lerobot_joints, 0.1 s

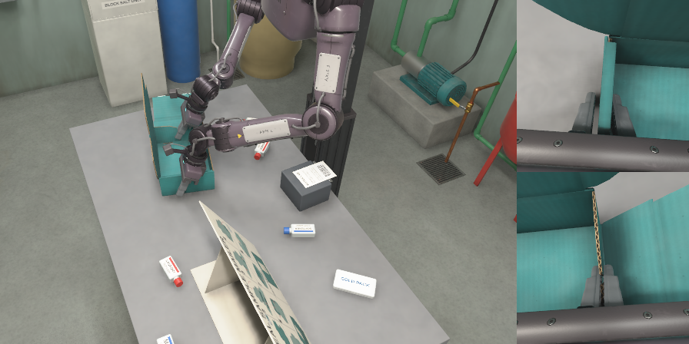R joints -3 22 -51 88 26 -52 42, 405 -115 33, 49 -8 -87, -17 -99 -1, 3. L joints 8 22 -45 79 -6 -51 43, 466 126 21, 41 -1 -91, -16 -98 -7, 19. Torso joints 934. Base. Camera 651 1155 1118, -28 -65 -70, -93 37 3
{"right_j1.pos": -3.2, "right_j2.pos": 21.9, "right_j3.pos": -51.2, "right_j4.pos": 88.1, "right_j5.pos": 26.0, "right_j6.pos": -52.1, "right_j7.pos": 41.6, "right_grip.pos": 2, "left_j1.pos": 7.6, "left_j2.pos": 22.2, "left_j3.pos": -44.9, "left_j4.pos": 78.6, "left_j5.pos": -5.7, "left_j6.pos": -51.0, "left_j7.pos": 43.2, "left_grip.pos": 17, "t1.pos": 933.7, "forward.pos": 0.0, "left.pos": 0.0, "turn_left.pos": 0.0}

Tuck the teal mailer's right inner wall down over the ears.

{"right_j1.pos": -3.4, "right_j2.pos": 22.1, "right_j3.pos": -52.0, "right_j4.pos": 88.0, "right_j5.pos": 26.8, "right_j6.pos": -51.9, "right_j7.pos": 41.4, "right_grip.pos": 0, "left_j1.pos": 8.3, "left_j2.pos": 21.7, "left_j3.pos": -48.0, "left_j4.pos": 74.8, "left_j5.pos": -1.6, "left_j6.pos": -47.4, "left_j7.pos": 42.6, "left_grip.pos": 17, "t1.pos": 931.5, "forward.pos": 0.1, "left.pos": 0.0, "turn_left.pos": 0.0}
